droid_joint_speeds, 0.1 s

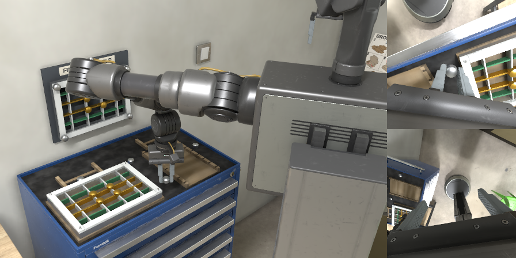R joints 143 -10 -117 70 -78 61 163, 489 12 497, 0 0 -100, 0 -100 0, 110. L joints 47 92 -80 141 -67 -25 157, 211 462 67, 0 0 -100, -38 92 0, 24. Torso joints 932. Base. Camera -797 114 850, 85 22 -49, 26 -96 3

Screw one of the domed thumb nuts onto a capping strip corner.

[-0.02, 0.02, 0.02, 0.02, 0.00, -0.03, 0.02, 0.00, 0.38, 0.69, -0.74, 0.03, 0.54, 0.06, -0.46, 1.00, 0.007, 0.000, 0.000, 0.00]
